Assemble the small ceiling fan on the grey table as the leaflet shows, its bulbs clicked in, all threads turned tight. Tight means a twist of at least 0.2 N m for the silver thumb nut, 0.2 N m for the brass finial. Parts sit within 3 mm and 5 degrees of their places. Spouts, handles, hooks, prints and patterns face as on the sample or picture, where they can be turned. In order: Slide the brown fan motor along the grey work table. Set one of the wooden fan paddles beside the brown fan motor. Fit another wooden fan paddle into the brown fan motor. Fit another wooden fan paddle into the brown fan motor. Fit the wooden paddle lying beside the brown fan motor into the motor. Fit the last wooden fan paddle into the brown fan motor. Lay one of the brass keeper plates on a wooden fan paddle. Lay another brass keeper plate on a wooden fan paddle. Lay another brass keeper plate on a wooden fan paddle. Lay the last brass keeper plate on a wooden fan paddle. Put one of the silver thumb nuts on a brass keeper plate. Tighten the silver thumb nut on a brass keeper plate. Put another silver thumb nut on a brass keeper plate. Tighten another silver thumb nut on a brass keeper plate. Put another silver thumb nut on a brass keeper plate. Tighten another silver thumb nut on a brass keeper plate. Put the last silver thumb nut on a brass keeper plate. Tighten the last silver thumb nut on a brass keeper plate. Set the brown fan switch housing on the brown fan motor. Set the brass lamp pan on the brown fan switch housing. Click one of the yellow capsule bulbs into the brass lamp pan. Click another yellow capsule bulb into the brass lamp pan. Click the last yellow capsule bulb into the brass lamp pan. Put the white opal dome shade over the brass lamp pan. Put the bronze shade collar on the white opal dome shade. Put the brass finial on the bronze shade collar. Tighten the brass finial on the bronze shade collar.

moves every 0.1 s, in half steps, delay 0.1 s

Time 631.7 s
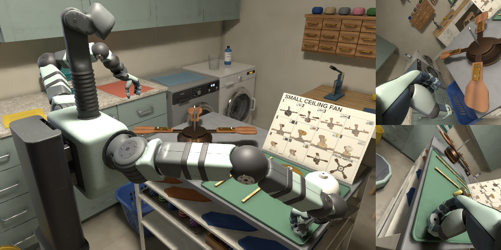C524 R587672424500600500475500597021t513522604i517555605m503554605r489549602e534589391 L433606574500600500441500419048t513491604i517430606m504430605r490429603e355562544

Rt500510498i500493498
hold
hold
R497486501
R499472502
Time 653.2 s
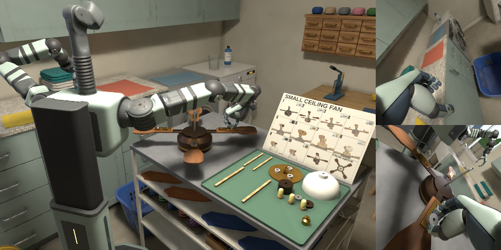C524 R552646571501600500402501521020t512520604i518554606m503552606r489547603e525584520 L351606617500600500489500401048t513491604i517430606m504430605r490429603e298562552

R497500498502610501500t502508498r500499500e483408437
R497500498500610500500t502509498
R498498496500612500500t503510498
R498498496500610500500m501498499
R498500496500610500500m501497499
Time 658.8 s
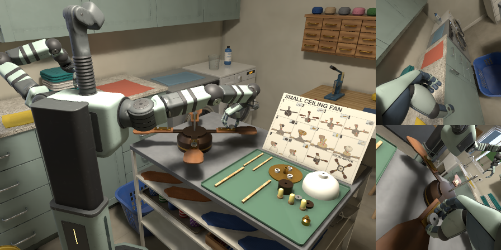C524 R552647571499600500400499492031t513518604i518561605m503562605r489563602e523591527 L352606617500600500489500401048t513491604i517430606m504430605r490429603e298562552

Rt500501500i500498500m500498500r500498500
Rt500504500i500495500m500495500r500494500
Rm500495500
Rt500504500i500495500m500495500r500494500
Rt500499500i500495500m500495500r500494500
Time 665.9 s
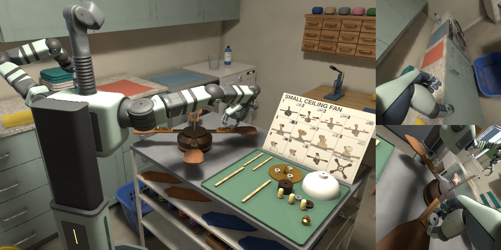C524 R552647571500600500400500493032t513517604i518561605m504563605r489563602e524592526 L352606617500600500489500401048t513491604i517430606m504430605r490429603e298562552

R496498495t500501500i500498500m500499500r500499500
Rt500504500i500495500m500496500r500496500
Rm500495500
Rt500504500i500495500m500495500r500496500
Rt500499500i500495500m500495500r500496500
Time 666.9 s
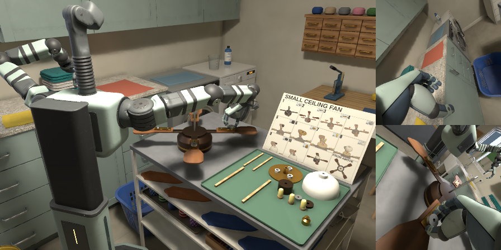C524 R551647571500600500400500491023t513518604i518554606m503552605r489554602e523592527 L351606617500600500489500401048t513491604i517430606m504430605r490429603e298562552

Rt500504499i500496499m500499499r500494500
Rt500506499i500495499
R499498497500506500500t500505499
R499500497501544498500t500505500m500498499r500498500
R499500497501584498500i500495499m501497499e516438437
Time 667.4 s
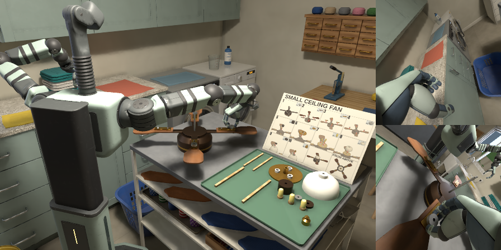C524 R552647571500600500400500493021t513520604i518554605m503552605r489547602e523592527 L351606617500600500489500401048t513491604i517430606m504430605r490429603e298562552

R498498496502606501500t501505499
R497498498502608501500t501507499i499494499
R497500498502610501500t502508499m500496499
R498498496502612501500t503509498m500497499
R498498496500612500500e467416458
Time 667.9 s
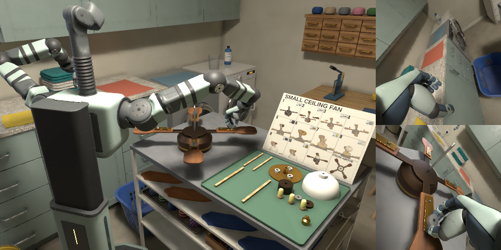C524 R551647572500600500430500571020t511519604i518552605m504551605r489546602e524571512 L352606617500600500489500401048t513491604i517430606m504430605r490429603e298562552

R498500496500610500500t504509498
R498500496500608500500
R496500495500608500500
R495498497498610499500
R495498497498608499500
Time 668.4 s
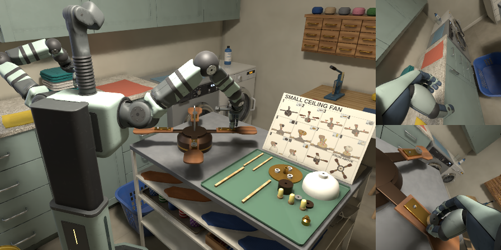C524 R552647571500600500522500597020t512521604i518554606m503552606r489546602e515553504 L352606617500600500489500401048t513491604i517430606m504430605r490429603e298562552

R494498498500608500500
R494498498500608500500t503507499i500492497m500495498
R494498498500610500500
R494498498500610500500
R494498501500608500500
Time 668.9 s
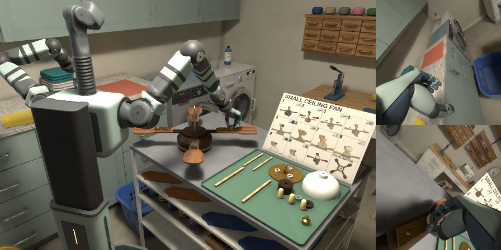C524 R552647571500600500593500536020t513521604i518554606m503552606r489546602e502547521 L352606617500600500489500401048t513491604i517430606m504430605r490429603e298562552

R494498501500610500500
R494498501500612500500
R494498501500604500500i499493498m500497499
R493498503500566500500
R493498503500526500500
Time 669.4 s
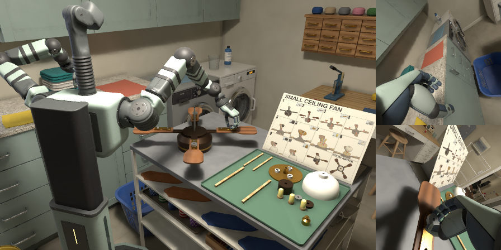C524 R552647570500600500582500443020t513520604i518553605m503551605r489546602e496559542 L351606617500600500489500401048t513491604i517430606m504430605r490429603e298562552

hold
hold
R496498502t501506499i500494499m500498499
Rt500502500i500498500m500499500
Rt500499500i500500499m500501500
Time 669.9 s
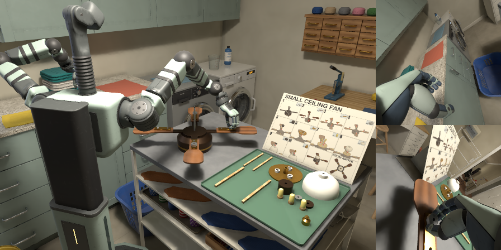C524 R552647570500600500575500434020t513521604i518554606m503551606r489546602e495561545 L352606617500600500489500401048t513491604i517430606m504430605r490429603e298562552

Ri500500499r500501500
Rt500499500i500500499m500501500r500502500
Rt500498500i500501500
Rt500496500i500502500m500502499r500504500
Rt500494500i499506500m500508499r500509500
Rt500496500i499507500m501511499r500511500
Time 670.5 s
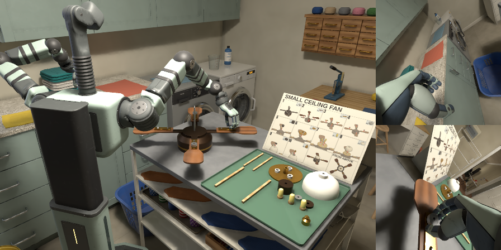C524 R552647571500600500575500434025t513518605i518558606m503555606r489549602e495561545 L351606617500600500489500401048t513491604i517430606m504430605r490429603e298562552

Rt500499500i500504500m501508499r500511500
Rt500501500i500501500m501502500
Ri500499500m500499500
R499498497500492500500t500499500i500501500m500501500r500504500
R502498497500456500500t499495500i500505500m500505500r500506500
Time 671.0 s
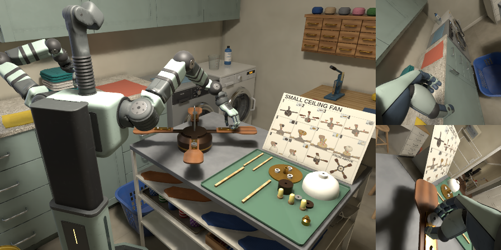C524 R551647571500600500575500434035t513516605i518563606m503563605r489562602e495561545 L351606617500600500489500401048t513491604i517430606m504430605r490429603e298562552

R502498497500416500500
R498498496500396500500m500503500
R498498496500392500500
R499500497500392500500
R500502500500392500500
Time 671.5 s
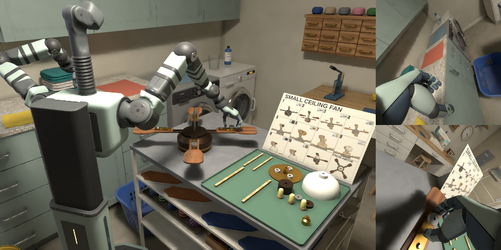C524 R551647571500600499600500498044t512511605i518568606m503568605r489567602e498550531 L351606617500600500489500401048t513491604i517430606m504430605r490429603e298562552

R500502500500392500500
R501500498500392500500
R499500497500390500500
R498498499500390500500
R500498500500390500500e546544465
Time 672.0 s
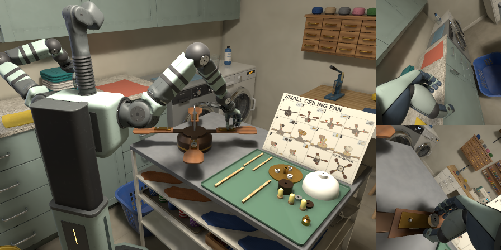C524 R551647571500600499557501582044t512511605i518568606m503568605r489568602e510549509 L351606617500600500489500401048t513491604i517430606m504430605r490429603e298562552

R500498500500390500500
R498500499500388500500
R498500499500390500500t500503500i500498500m500498500r500498500
R497500498500392500500t500506500i500495500m500495500r500495500
R497498498500390500500i500495500
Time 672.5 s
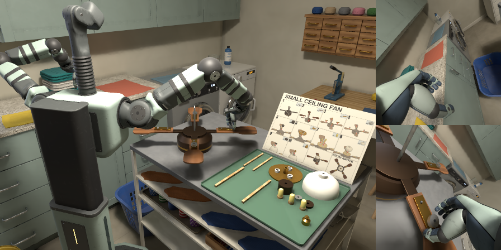C524 R552647572500600500463500593044t512511605i518568606m503567605r489567602e520562507 L352606617500600500489500401048t513491604i517430606m504430605r490429603e298562552

R498498496500390500500i500498500m500499500
R499498494498392499500t501508499i500496499m500498500
R500498493498394499500t500501500i500498500m500499500
R498496496497402501500t500499500i500499500
R495496497499436502500
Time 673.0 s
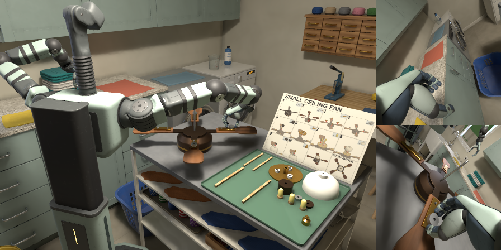C524 R552647571501600501402500520030t513520604i518561605m503563605r489563602e525587521 L352606617500600500489500401048t513491604i517430606m504430605r490429603e298562552

hold
R495496497500496500500
Rt500502500i500498500m500499500r500499500
R497498498t500505500i500495500m500495500r500495500
Ri500495500
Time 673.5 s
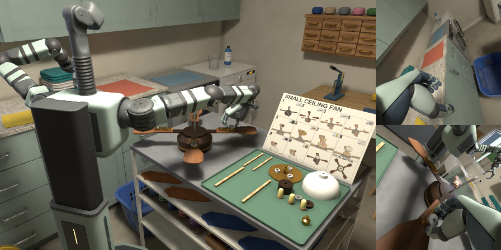C524 R552647571499600500400499491033t513517604i518562605m503562605r489563602e523593527 L351606617500600500489500401048t513491604i517430606m504430605r490429603e298562552

Rt500505500i500495500m500495500r500495500
Rt500499500i500495500m500495500r500495500
Ri500495500m500495500r500495500
Rm500495500r500495500
Ri500500499m500495500r500495500
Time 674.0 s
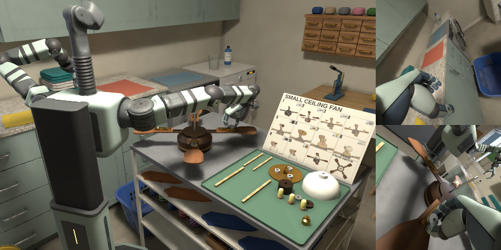C524 R552647571499600500400500491023t513519605i518555606m504555605r489555602e523593527 L352606617500600500489500401048t513491604i517430606m504430605r490429603e298562552

Rm500495500r500495500
Rt500502500i500498500m500499500r500495500
Rt500506499i500495500m500499499
hold
R499500497500508500500t500507499
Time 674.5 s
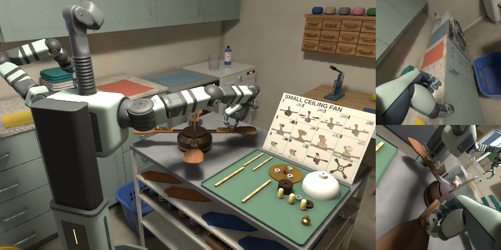C524 R551647571500600500400500491021t513519605i518554606m503552606r489548602e523593527 L351606617500600500489500401048t513491604i517430606m504430605r490429603e298562552

R499500497501544498500i500495498m500498499
R499500497501584498500t501506499e515436439
R498500496502604501500t501506499
R497500498502608501500t502505499
R497500498502610501500t502507499i499495499
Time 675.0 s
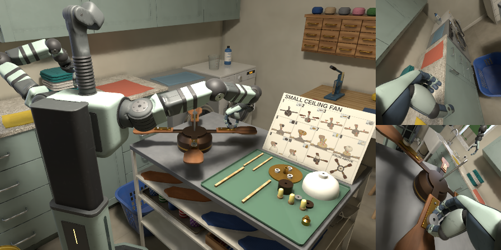C524 R552647571500600500408500540020t512520605i518553605m503552605r489547602e526581517 L351606617500600500489500401048t513491604i517430606m504430605r490429603e298562552

R497498498500612500500t503508498
R498498496500608500500t503510498i499495499
R498498496500608500500
R498498496500610500500t504509498
R497498498500610500500
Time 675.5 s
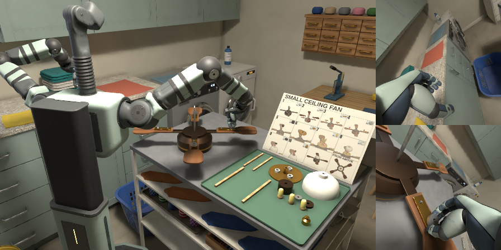C524 R552647572500600500483500598020t511520604i518553606m503552605r489547602e518558508 L352606617500600500489500401048t513491604i517430606m504430605r490429603e298562552

R495498497500608500500e458456518
R495498497500608500500
R494498498498608499500
R496498500498608499500t503506499i500492498m500496499
R496498500500608500500
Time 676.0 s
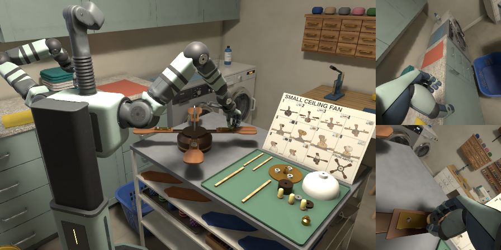C524 R552647571500600500573500568020t513522604i518555606m503553605r489547602e506547514 L352606617500600500489500401048t513491604i517430606m504430605r490429603e298562552

R496498500500610500500
R494498501500610500500
R494498501500608500500
R494498501500608500500
R494498501500604500500
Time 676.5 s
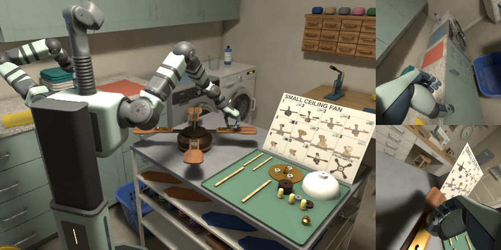C524 R552647570500600500598500478020t513521604i518554606m503551605r489547602e495552536 L351606617500600500489500401048t513491604i517430606m504430605r490429603e298562552

R493498503500566500500
hold
hold
hold
R496498502t501506499i499494498m500499499
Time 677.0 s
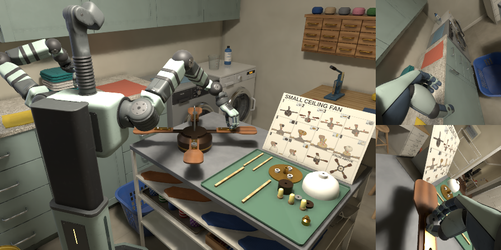C524 R552647570501600500575499434020t513520604i518554606m503551606r489547602e494560545 L352606617500600500489500401048t513491604i517430606m504430605r490429603e298562552

Rt500502500i500498500m500499500
Rt500499500i500501500m500501500
Rr500501500
Rt500499500m500501500r500502500
Rt500498500i500500499
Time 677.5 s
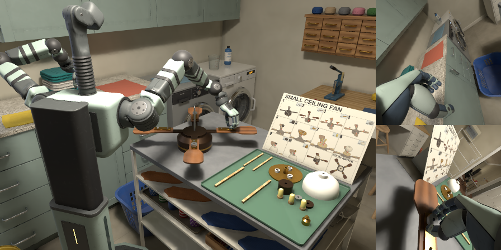C524 R552647571500600500576500435023t513520604i518556606m503553606r489547602e493561546 L351606617500600500489500401048t513491604i517430606m504430605r490429603e298562552

Rt500496500i500502499m500502499r500504500
Rt500494500i500507499m500508499r500509500
Rt500496500i499508499m501510499r500511500
Rt500499500i499505500r500511500
Rt500501500i500501500m501502500
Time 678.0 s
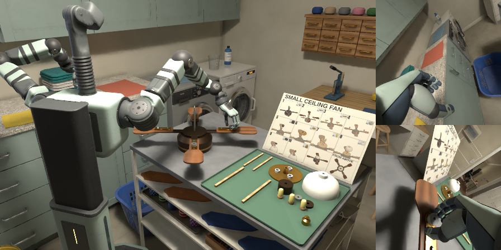C524 R552647571500600500576500435036t512515604i518563605m503562605r489558602e493561546 L351606617500600500489500401048t513491604i517430606m504430605r490429603e298562552

Rt500502500i500498500m500499500
R499500497500494500500t500499500i500501500m500501500r500503500
R502500497500458500500t500495500i500504500m500505500r500506500
R501498498500416500500t500495500
R499498497500396500500i500503500m500503500
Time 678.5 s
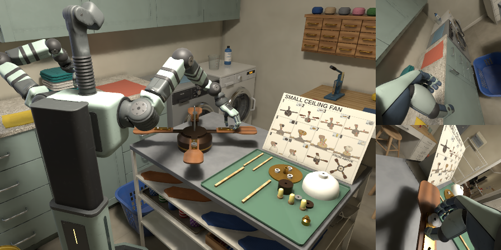C524 R552647571500600500588500452040t512513604i518565605m504566605r489566602e494558544 L351606617500600500489500401048t513491604i517430606m504430605r490429603e298562552

R498498496500392500500
R499500497500392500500
R500500500500392500500
R500500500500394500500
R501500498500394500500
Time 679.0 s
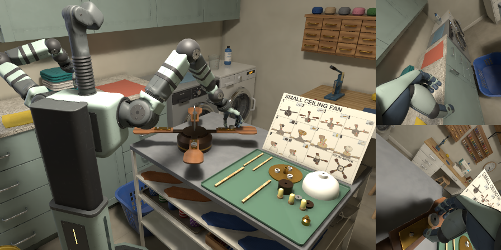C524 R551647571500600500589500546044t512511604i518567605m504568605r489568602e500547523 L351606617500600500489500401048t513491604i517430606m504430605r490429603e298562552

R499500497500390500500
R498500499500388500500
R500500500500388500500
R500498500501390498500
R498498499501390498500
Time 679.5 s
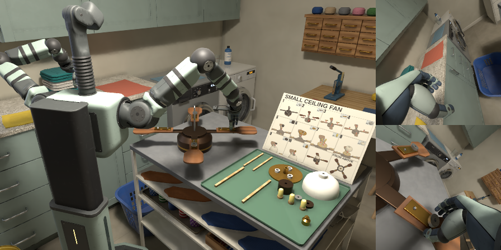C524 R551647571500600500511500599044t512511604i518567605m504568605r489568602e513552508 L351606617500600500489500401048t513491604i517430606m504430605r490429603e298562552

R497500498500390500500t500503500i500498500m500498500r500498500
R497500498500390500500t500505500i500495500m500495500r500495500
R497498498498392499500t500505500
R498498496498392499500t500504500i500498500m500499500r500496500
R500498496498394499500t501508499i500496500m500499500e517604548
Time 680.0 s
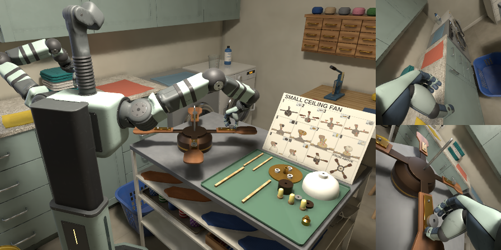C524 R551647572501600500423500564036t513515605i518563605m504563605r489564602e524572513 L352606617500600500489500401048t513491604i517430606m504430605r490429603e298562552

R502498494498392499500t500499500i500499500
R496496495499400502500t500503500i500497500m500497500
R492496497499436502500t500497500i500501500m500499500
R494496498499474502500
Rt500498500
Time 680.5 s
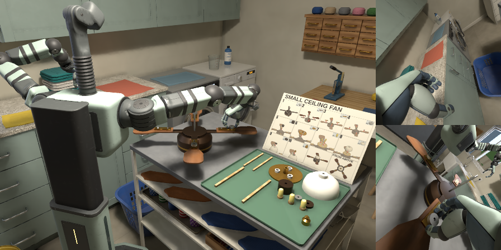C524 R552647571500600500400500492031t513518604i518561605m504562605r489563602e524593526 L352606617500600500489500401048t513491604i517430606m504430605r490429603e298562552

Rt500501500i500498500m500498500r500498500
Rt500504500i500495500m500495500r500495500
hold
Rt500504500i500495500m500495500r500495500
Rt500504500i500495500m500495500r500495500
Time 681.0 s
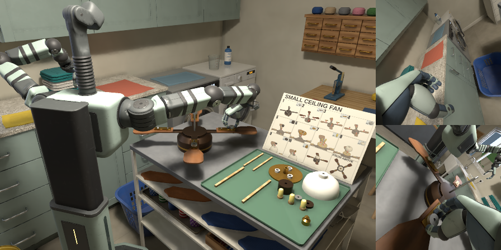C524 R552647571499600500400499491026t513520604i518557605m504558605r489558602e523593527 L352606617500600500489500401048t513491604i517430606m504430605r490429603e298562552

Rt500499500i500495500m500495500r500495500
Ri500499500m500495500r500495500
Rm500495500r500495500
Rt500503499i500497499m500500499r500495500
Rt500508499i500494499m500499499
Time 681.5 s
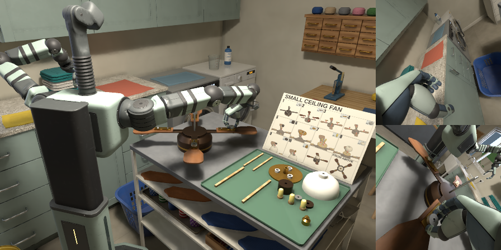C524 R552647571499600500400499491023t513519604i518555606m504552606r489551602e523593527 L351606617500600500489500401048t513491604i517430606m504430605r490429603e298562552

R498500499500508500500t500507499i500495499
R499500497501544498500
R499498497501584498500
R497498498503604499500i499495498m500498499
R496500500502604501500t502507499i499494498e493406448
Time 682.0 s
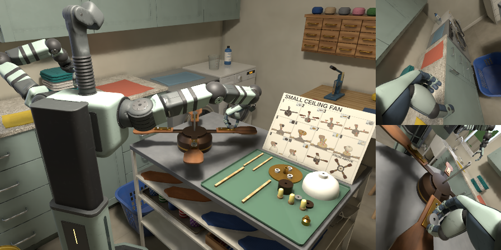C524 R552647571501600500405501530021t512521604i518554606m504553605r489548602e526588521 L351606617500600500489500401048t513491604i517430606m504430605r490429603e298562552

R496498500502606501500
R497498498502608501500t503509498
R499498497502610501500i500496499
R499498497500610500500
R497498498501608498500i500495499
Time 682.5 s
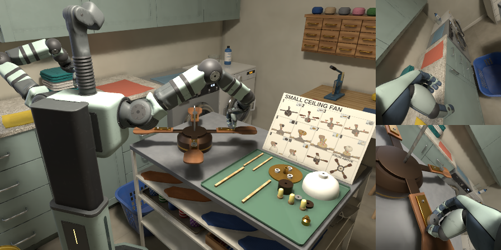C524 R552647571499600500472500596020t512521604i518554605m503553605r489548602e520563510 L352606617500600500489500401048t513491604i517430606m504430605r490429603e298562552

R497498498501608498500
R497498498500608500500
R496498500498608499500
R496498500498610499500
R496498500500610500500
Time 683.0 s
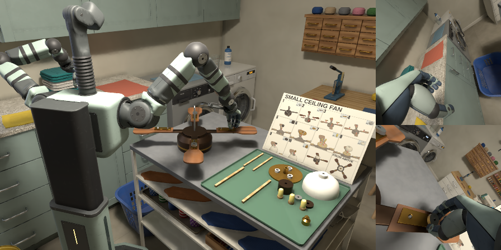C524 R552647571500600500564500577020t512522604i518555606m503554605r489548602e507548513 L352606617500600500489500401048t513491604i517430606m504430605r490429603e298562552

R496498500500608500500
R497498501500608500500t503506499i499492498m500497499
R497498501500608500500
R497498501500610500500
R497498501500610500500
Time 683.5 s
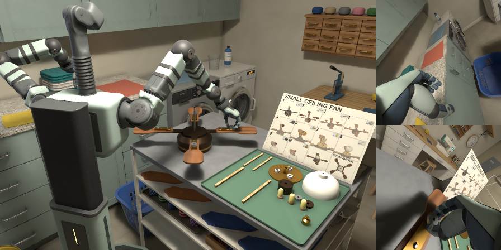C524 R552647570500600500599500490020t513521604i518554606m503553605r489548602e494549533 L351606617500600500489500401048t513491604i517430606m504430605r490429603e298562552

R497498501500604500500
R494498501500570500500
R494498501500530500500
hold
hold
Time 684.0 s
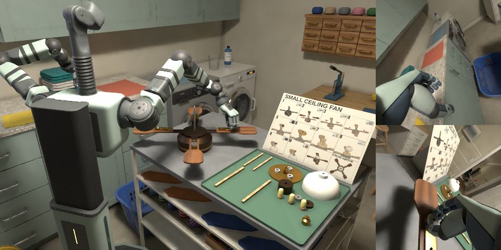C524 R552648570500600499575499434020t513521604i518554606m503553605r489548602e492561546 L352606617500600500489500401048t513491604i517430606m504430605r490429603e298562552

R497498501t502506499i500494498m500498500
Rt501502500i500498500m500499500
Rt500499500i499500500m500501500
Ri500501500r500501500
Rt500499500r500502500
Rt500498500i500500499m500501500
Rt500497500i500502500m500502500r500503500
Rt500494500i499507499m500508499r500508500
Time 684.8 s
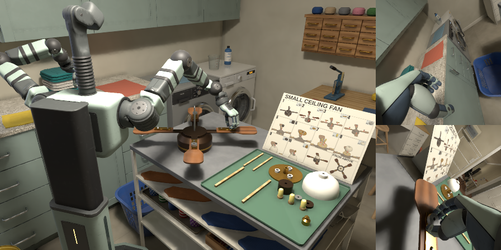C524 R552647571500600500575500434024t513520604i518557606m503555606r489550602e492561547 L351606617500600500489500401048t513491604i517430606m504430605r490429603e298562552

Rt500496500m500508499r500511500
Rt500499500i500504499m500505499r500510500
R499498497500496500500i501500500m500501500
R501500498500462500500t500498500i500502500m500503500r500506500
R501500498500424500500t500495500i500504500m500505500r500507500
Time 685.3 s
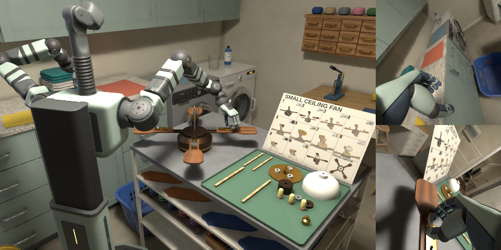C524 R551647571500600499576500435035t513516604i518563605m503563605r489561602e492560546 L351606617500600500489500401048t513491604i517430606m504430605r490429603e298562552

R498500496500404500500
R498498496500400500500i500503500
R499500497500400500500
R500500500500400500500
R500500500500400500500
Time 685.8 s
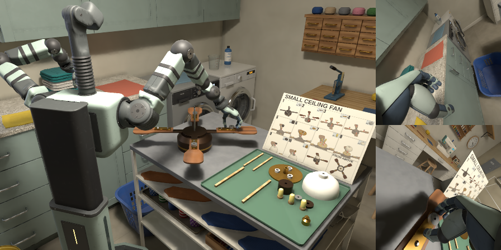C524 R551647571500600499600500510044t512511604i518567605m503568605r489568602e495548532 L351606617500600500489500401048t513491604i517430606m504430605r490429603e298562552

R501500498500398500500
R500500496500398500500
R499500497500398500500t500502500i500499500m500499500r500499500
R498500499500398500500t500505500i500495500m500496500r500495500
R498500499500398500500
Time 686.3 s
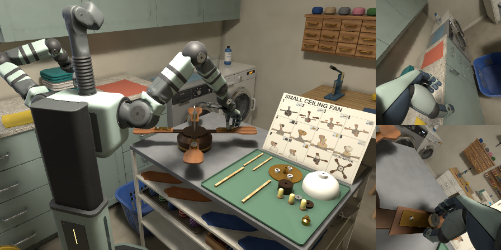C524 R551648571500600499554501584044t512511604i518568605m503568605r489568602e507548513 L351606617500600500489500401048t513491604i517430606m504430605r490429603e298562552

R498498499500398500500i500496500m500496500r500496500
R498498499500398500500t500504500m500500501
R498498499500398500500t500499500m500500501
R497500498500404500500t500501500i500499500
R498500496500438500500m500498500
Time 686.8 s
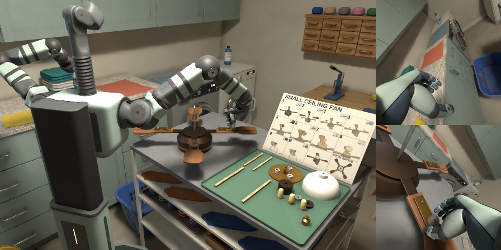C524 R551647572500600500465500594034t513517604i518563605m503564605r489563602e519562511 L351606617500600500489500401048t513491604i517430606m504430605r490429603e298562552

R499498494500474500500
hold
Rt500501500i500499500m500498500r500499500
Rt500504500i500496500m500495500r500495500
Ri500495500m500495500
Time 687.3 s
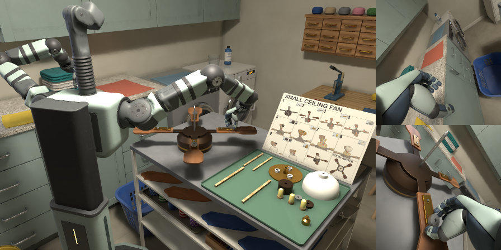C524 R551647571500600500440500580033t513517604i517562605m503562605r489563602e522568512 L351606617500600500489500401048t513491604i517430606m504430605r490429603e298562552

Rt500504500i500495500m500494500r500495500
R498500499t500504500i500495500m500494500r500495500
Rt500499500i500495500m500494500r500495500
Ri500495500m500494500r500495500
Rt500502499i500499499m500499499r500494500
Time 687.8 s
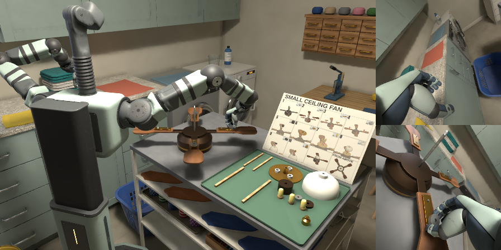C524 R551648571500600500440500580022t513520605i518555605m503554606r489555602e522568512 L352606617500600500489500401048t513491604i517430606m504430605r490429603e298562552

Rt500509498i500499499m500499498
Rt501514497i500497498m501499498
Rt501514497i500495499m501497499
Rt501511498
Rt500510498m500495499
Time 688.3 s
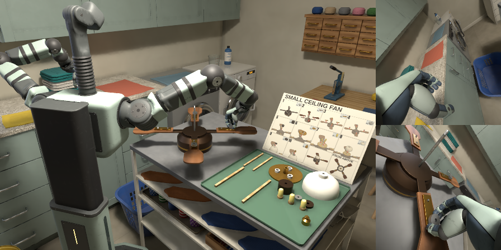C524 R551648571500600500440500580020t513522604i518554605m503554605r489549602e522568512 L352606617500600500489500401048t513491604i517430606m504430605r490429603e298562552

hold
hold
R497498501500530500500
R497498501500558500500t501518494i499491497m500494497
R497496498500568500500t503526490i499487495m500492496
R498498499501566498500
